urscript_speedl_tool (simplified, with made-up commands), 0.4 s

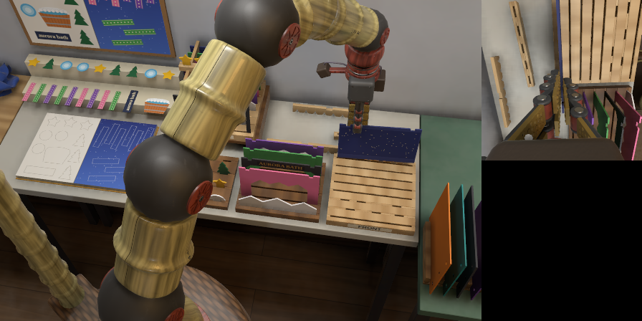R 207 1012 833, 4 100 -1, -18 -1 -98, 2. Base. Camera 1172, -5 81 59, 100 6 0

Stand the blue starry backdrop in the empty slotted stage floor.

speedl(in_tool([0.003, -0.011, 0.011, 0.00, 0.00, 0.00]), a=5)
rq_move(255)
set_base([0.000, 0.000, 0.000])
